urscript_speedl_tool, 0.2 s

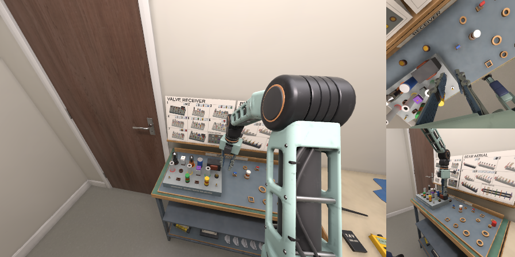R 184 564 490, 0 100 0, 86 0 -51, 29. Base. Camera 714, 0 55 84, 100 0 0

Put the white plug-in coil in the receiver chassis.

speedl(in_tool([0.134, 0.157, -0.020, 0.01, 0.01, 0.66]), a=5)
rq_move(179)
set_base([0.000, 0.000, 0.00])
